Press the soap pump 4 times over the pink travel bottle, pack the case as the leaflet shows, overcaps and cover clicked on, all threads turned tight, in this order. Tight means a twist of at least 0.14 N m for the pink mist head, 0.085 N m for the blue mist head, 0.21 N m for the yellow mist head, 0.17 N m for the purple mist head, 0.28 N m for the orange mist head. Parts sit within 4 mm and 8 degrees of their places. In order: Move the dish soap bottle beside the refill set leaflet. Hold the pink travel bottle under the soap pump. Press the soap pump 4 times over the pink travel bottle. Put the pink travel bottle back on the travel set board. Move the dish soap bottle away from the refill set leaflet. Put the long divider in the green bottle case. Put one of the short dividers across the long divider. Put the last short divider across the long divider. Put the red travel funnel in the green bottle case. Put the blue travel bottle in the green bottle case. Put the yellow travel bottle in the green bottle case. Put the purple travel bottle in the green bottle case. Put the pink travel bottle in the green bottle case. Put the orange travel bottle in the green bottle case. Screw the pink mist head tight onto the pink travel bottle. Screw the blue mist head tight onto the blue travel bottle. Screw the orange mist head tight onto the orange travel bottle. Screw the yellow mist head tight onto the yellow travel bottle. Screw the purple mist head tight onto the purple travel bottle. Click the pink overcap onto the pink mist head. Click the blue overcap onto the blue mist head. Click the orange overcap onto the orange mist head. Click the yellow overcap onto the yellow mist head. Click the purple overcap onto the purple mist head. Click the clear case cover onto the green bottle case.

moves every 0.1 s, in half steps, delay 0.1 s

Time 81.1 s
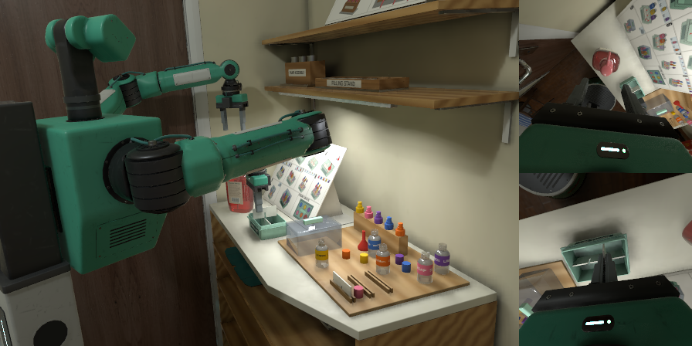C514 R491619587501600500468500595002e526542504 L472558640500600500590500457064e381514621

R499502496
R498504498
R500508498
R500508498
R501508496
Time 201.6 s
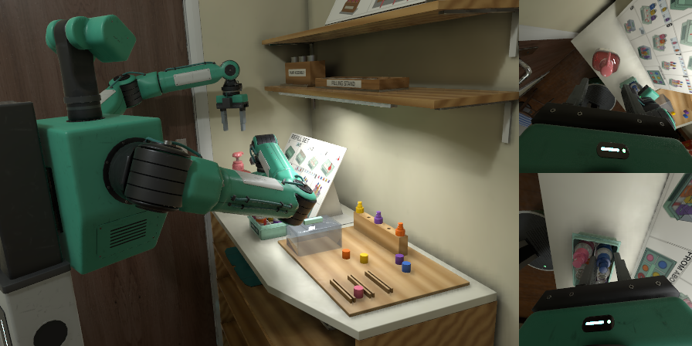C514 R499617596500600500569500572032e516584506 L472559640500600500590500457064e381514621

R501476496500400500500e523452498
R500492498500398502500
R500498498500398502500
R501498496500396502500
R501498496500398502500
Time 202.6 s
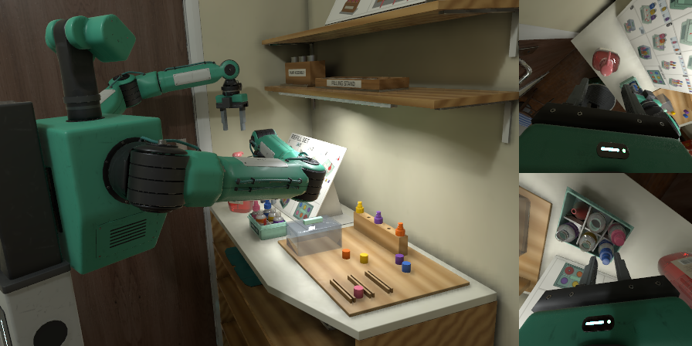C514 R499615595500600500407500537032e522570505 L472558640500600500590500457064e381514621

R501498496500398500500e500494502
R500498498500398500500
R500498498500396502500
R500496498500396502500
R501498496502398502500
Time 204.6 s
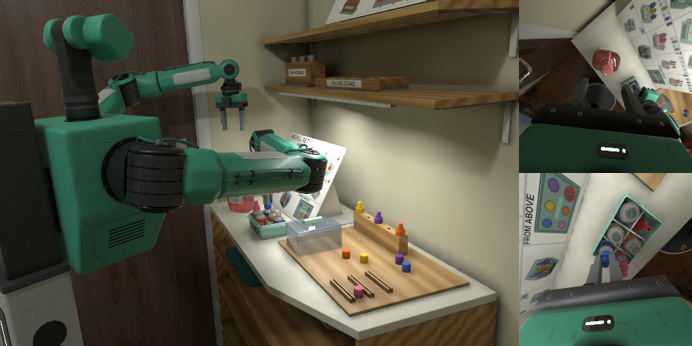C514 R499615595501600501440501420014e524565504 L472558639500600500590500457064e381514621

R501532494498600502500
R501532494498606500500e489538502
R501532496498604500500e490536500
R503532496498604500500e492528499
R503532494498606500500e492528499
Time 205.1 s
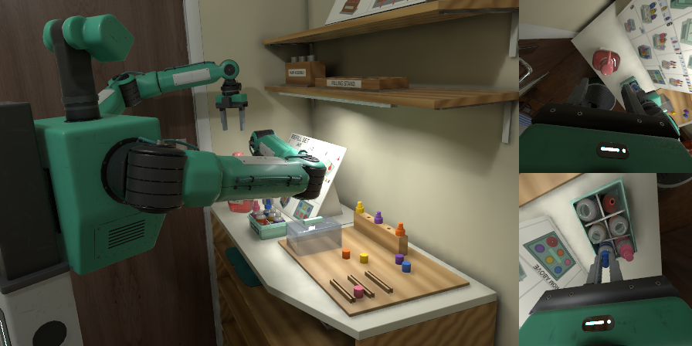C514 R499615595500600501400500504014e523570505 L472558640500600500590500457064e381514621

R503532494498604500500e490534498
R503532494498604500500
R503532494498606500500
R505532495498604500500
R505532495498604500500
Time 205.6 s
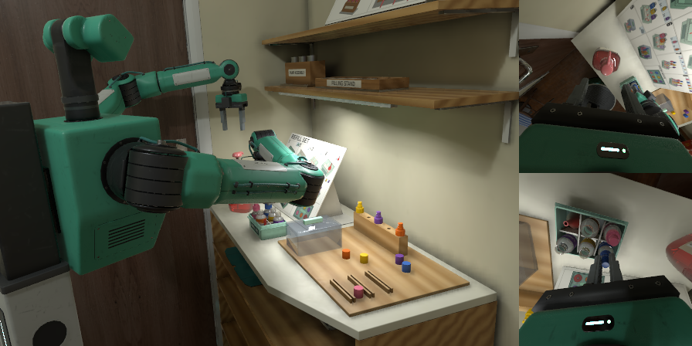C514 R498615595500600501447499585014e521574505 L472558640500600500590500457064e381514621

R505532497498606500500
R505532495498606498500
R505532495498606498500
R503532492498602500500
R501532492498576502500e486536498
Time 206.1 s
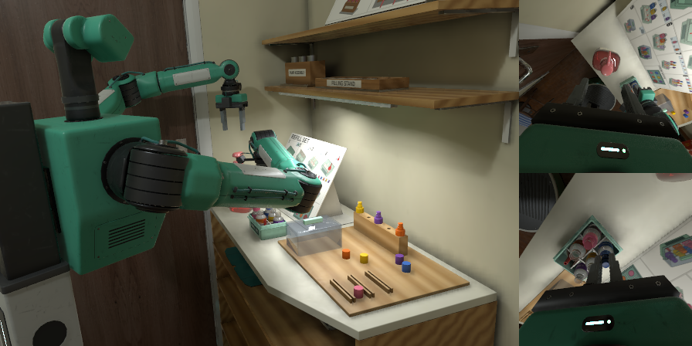C514 R499615595501600501541499591014e519579505 L472558640500600500590500457064e381514621

R500500500500480500500e500496502
R500500500
hold
hold
hold
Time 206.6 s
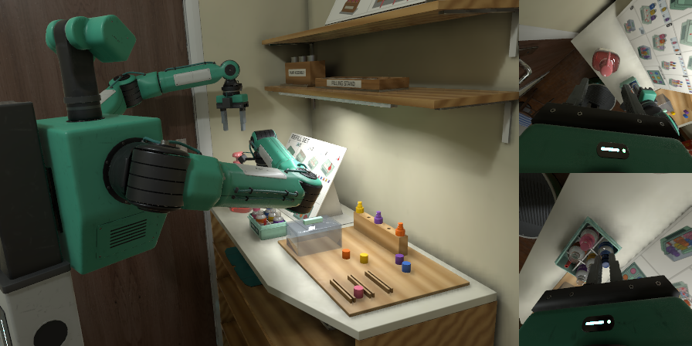C514 R499615596501600501532499595014e519578505 L472558640500600500590500457064e381514621

R499500496500500500512
R500494498
R500478498
R505462493500498502514e508476501
R527462474500484502500e528468483
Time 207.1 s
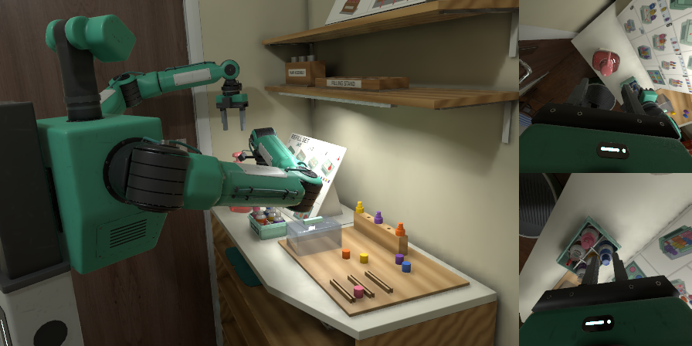C514 R500611595501600501531499595040e520575505 L472558640500600500590500457064e381514621

R553470455500468500500e551458456
R575482436500454500500e560464436
R588492427500446502500
R593496423500444502500
R591498423500444502500
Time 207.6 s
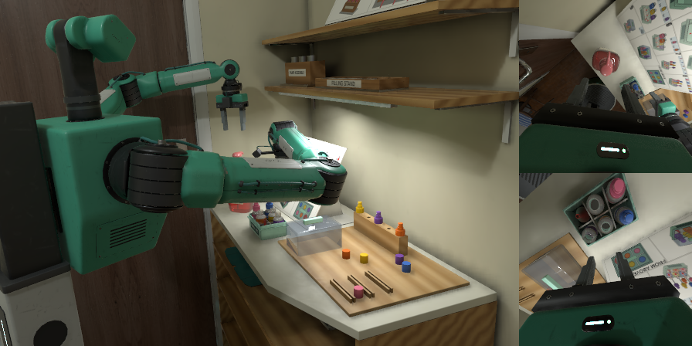C514 R520607579500600501489499599040e535568487 L472558640500600500590500457064e381514621

R591498423500446500500
R591498423500448500500
R593496423500450500500
R593496423500452502500
R591496423498446502500
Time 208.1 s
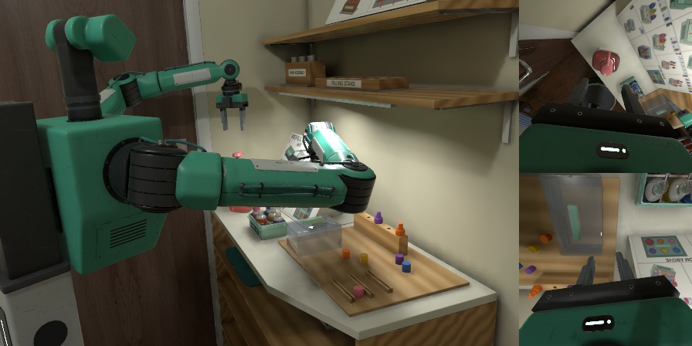C514 R546607558499600501443499582040e545565465 L472558640500600500590500457064e381514621

R591498423498436500500
R591498425500434500500
R591496425500436500500
R589496425500438500500
R588496427500440500500
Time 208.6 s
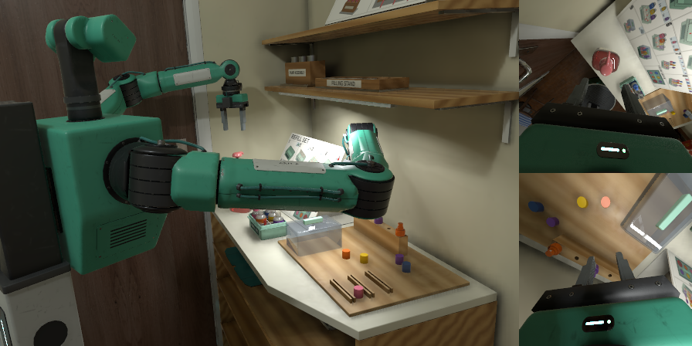C514 R572606537499600500406499535040e548562447 L472558640500600500590500457064e381514621

R581496433500448500500
R567496443500456500500
R548498458500468498500
R529498473500480498500
R512498488500490500500
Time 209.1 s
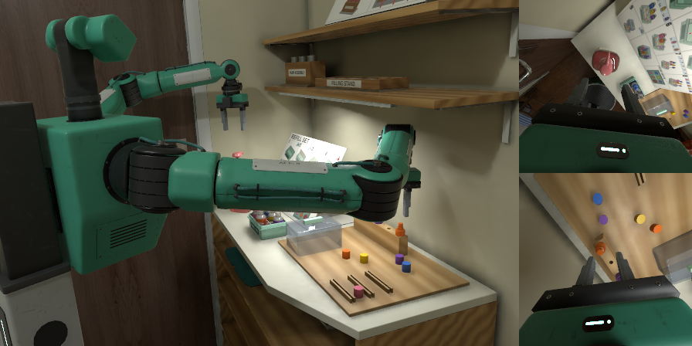C514 R589606524500600500400500499040e549560439 L472558640500600500590500457064e381514621

hold
R498498500
hold
hold
hold
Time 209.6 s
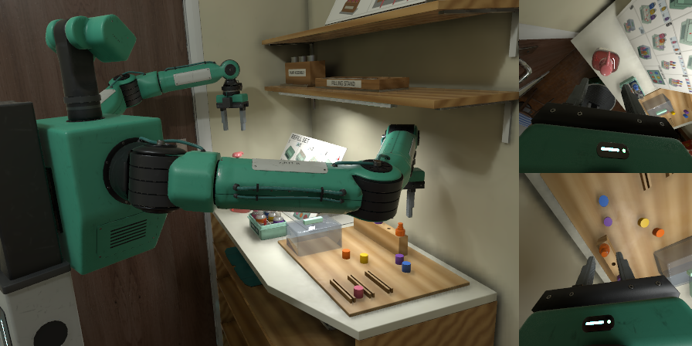C514 R589606524499600500400499498040e549560439 L472558640500600500590500457064e381514621

hold
hold
hold
R496498501
hold
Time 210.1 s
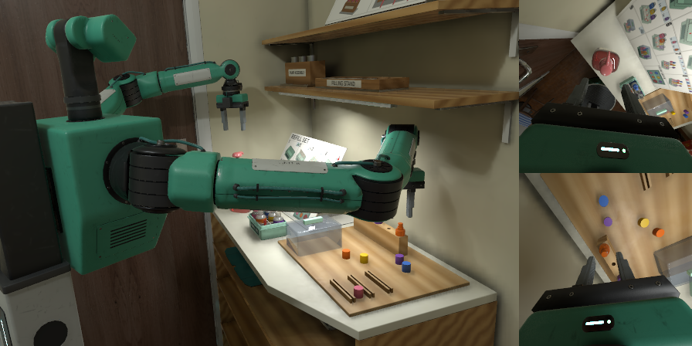C514 R589606524499600500400499498040e549560439 L472558640500600500590500457064e381514621

R496496501
hold
hold
R500516498500500498500
R500534498
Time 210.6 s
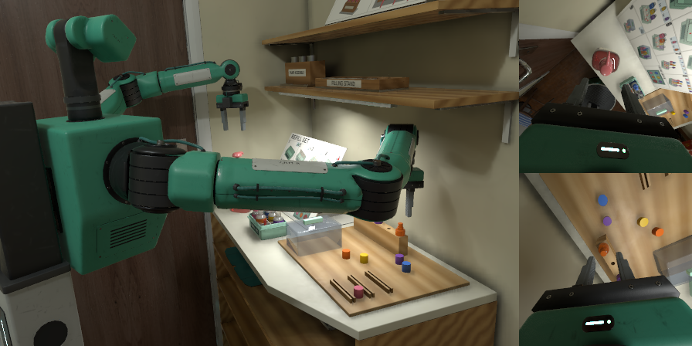C514 R589607524500600500400500498040e549560439 L472558640500600500590500457064e381514621

R500542498
R500540498
R498534500
R498524500
R498512500
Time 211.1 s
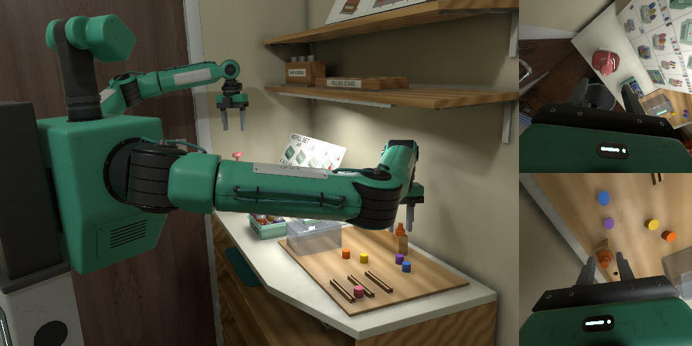C514 R590618524500600500400500498040e548564439 L472558640500600500590500457064e381514621

hold
hold
R496498499500500500460
hold
hold
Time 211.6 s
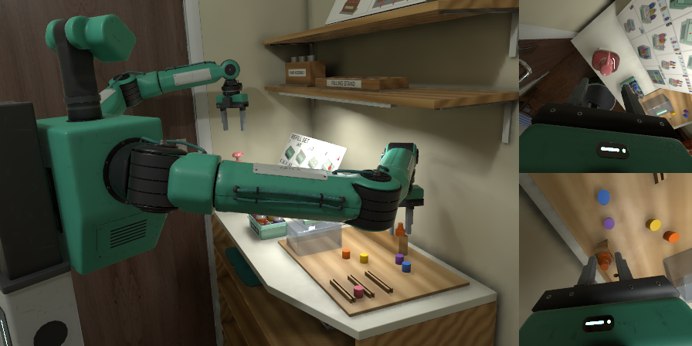C514 R589619524500600500400500498024e548564439 L472558640500600500590500457064e381514621

R498496498
hold
hold
R498498500
hold
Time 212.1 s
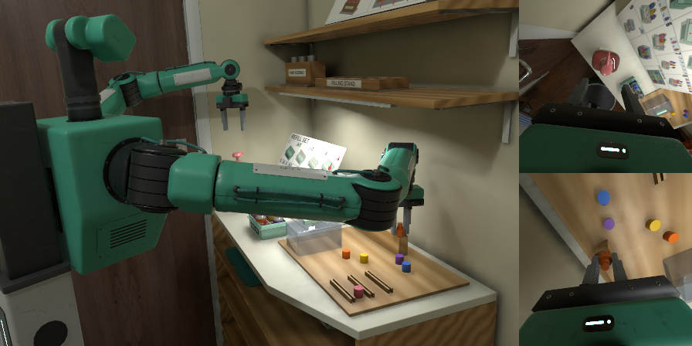C514 R590618524500600500400500498024e548564439 L472558640500600500590500457064e381514621

hold
R498478500
R498454500
R498424500
R491408503500496500500
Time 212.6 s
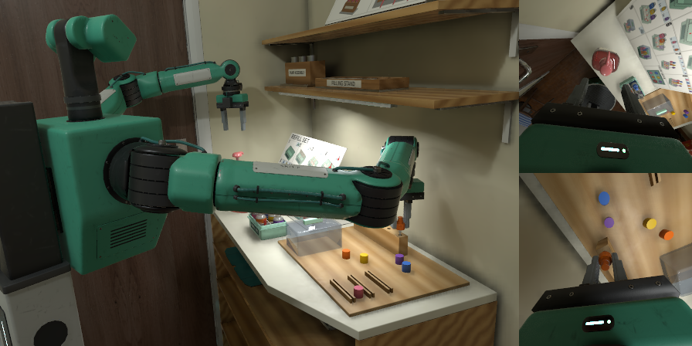C514 R590609524500600500400500498024e548561439 L472558640500600500590500457064e381514621

R470422521500472500500
R444450543498444500500
R427476558498426500500
R417492564500416502500
R415496566500414502500
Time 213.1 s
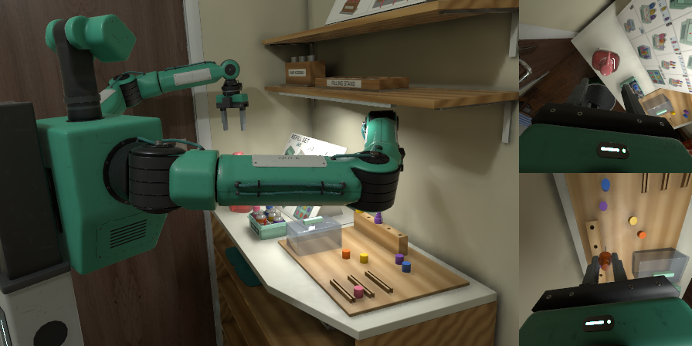C514 R574598536500600500416500446024e549557447 L472558640500600500590500457064e381514621

R415496564500414502500
R414498562500414502500
R412498561502414502500
R410496559502412502500
R408496557500412502500
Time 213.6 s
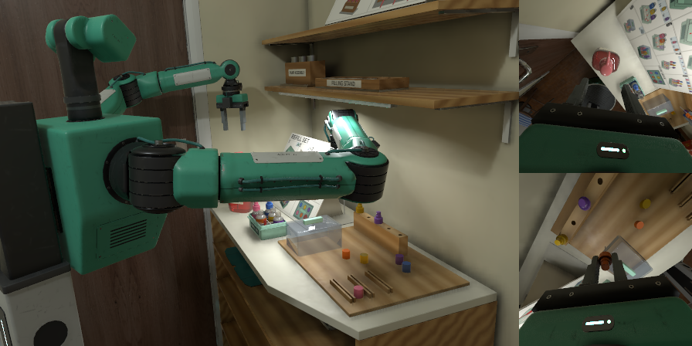C514 R551597553500600500483500401024e547557461 L472558640500600500590500457064e381514621

R409498553500414500500
R408498550500414500500
R406496548500414502500
R404496546500414502500
R405498544500414502500
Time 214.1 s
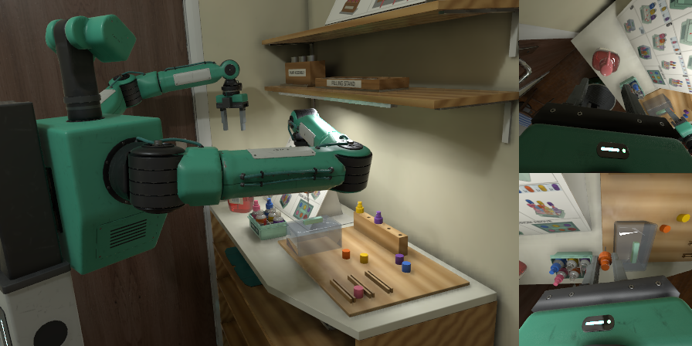C514 R525597567500600499562499421024e542556477 L472558640500600500590500457064e381514621

R403498541500414502500
R401496541502414502500
R403496539502416502500
R412498535500422500500
R426500529500432500500
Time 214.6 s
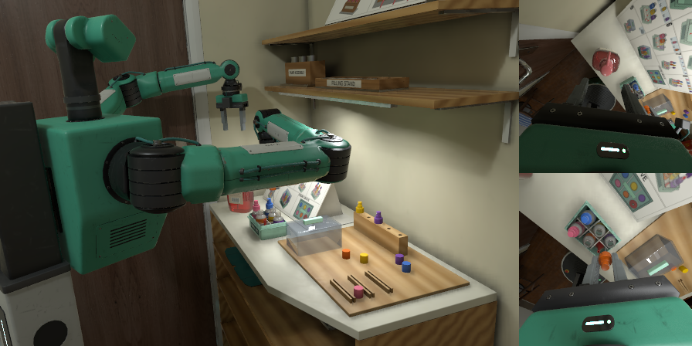C514 R499597579500600499599499490024e534555493 L472558640500600500590500457064e381514621

R450508517500456500500
R476514508502480500500
R492510501502492502500
hold
R500498498500500500500
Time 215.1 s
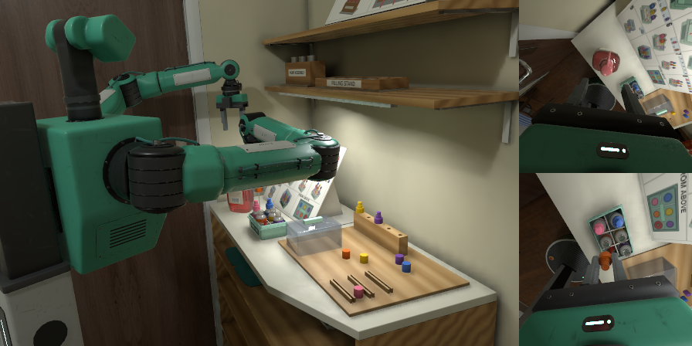C514 R492599582500600500599500512024e531556498 L472558640500600500590500457064e381514621

hold
hold
hold
hold
R499498496
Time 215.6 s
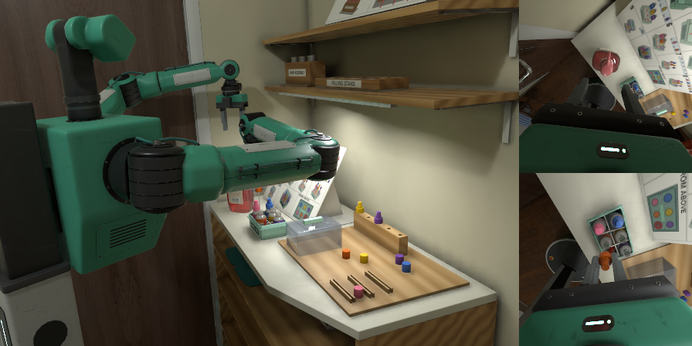C514 R492599582500600499599500512024e531555498 L472558640500600500590500457064e381514621

R499500496
R501512494
R503528492
R503542492502500500500
R503548494
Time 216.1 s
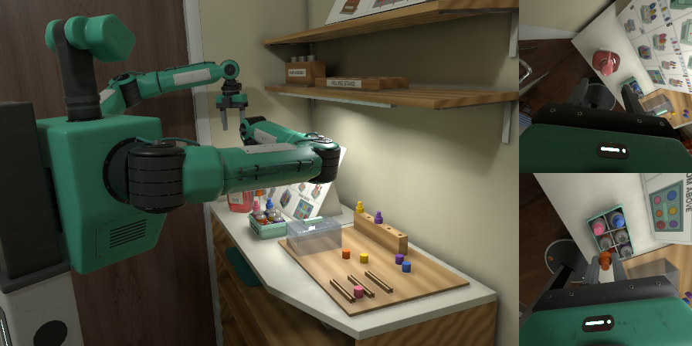C514 R492605581500600500599500512024e531559497 L472558640500600500590500457064e381514621

R501540496
R498532498
R500524498
R500518498
R500510498
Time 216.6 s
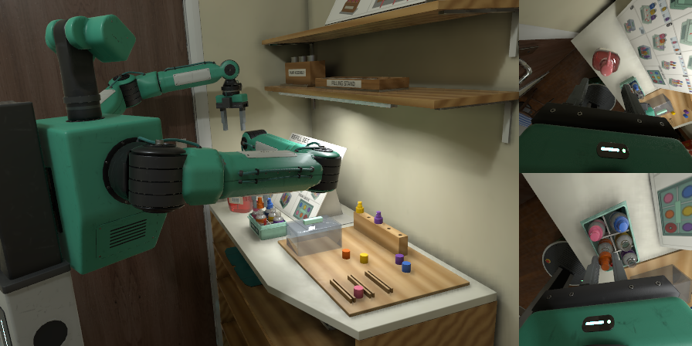C514 R492614581500600500599500512024e531563496 L472558640500600500590500457064e381514621

hold
R499498496
hold
hold
hold
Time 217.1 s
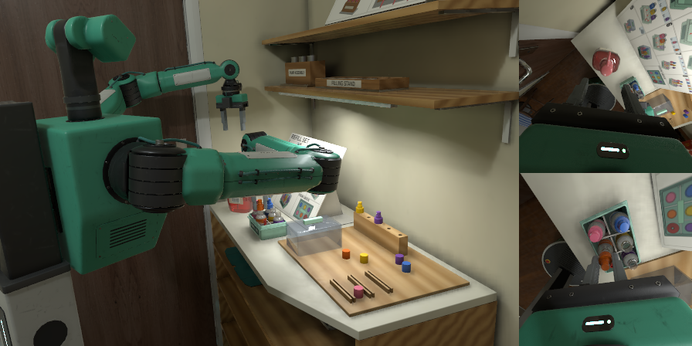C514 R492615581500600500599500512024e531563496 L472558640500600500590500457064e381514621

hold
hold
hold
R503498496
hold
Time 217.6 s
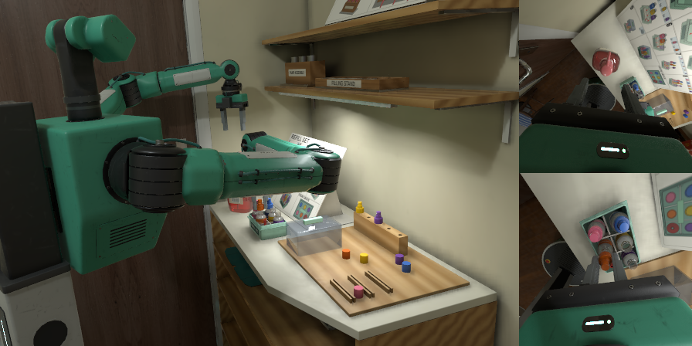C514 R492615581500600500599500512024e531563496 L472558640500600500590500457064e381514621

hold
hold
hold
R500500500
R500504500
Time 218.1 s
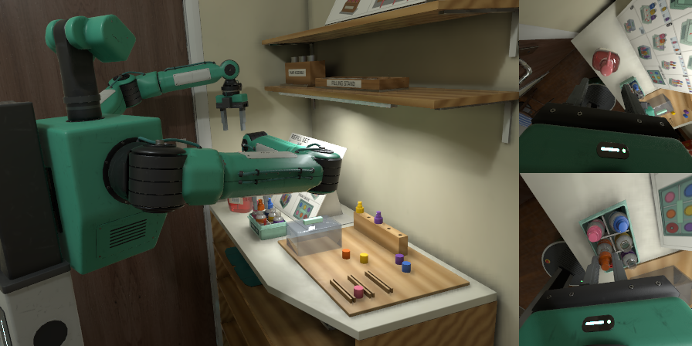C514 R493615581500600500599500512024e531563496 L472558640500600500590500457064e381514621

R498510498
R499514496
R501518496
R501520496
hold
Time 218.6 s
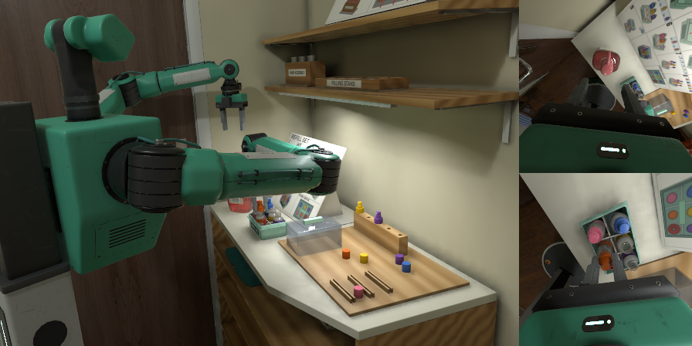C514 R492616581500600501599500512024e531564495 L472558640500600500590500457064e381514621

hold
hold
R500504500
R500490502
R498488502
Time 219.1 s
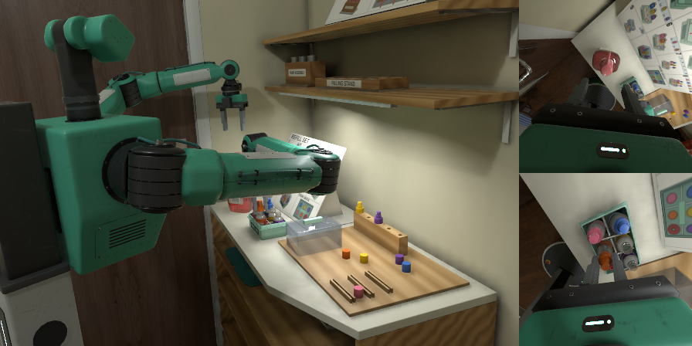C514 R493615582500600500599500512024e531564496 L472559640500600500590500457064e381514621

hold
hold
hold
hold
hold
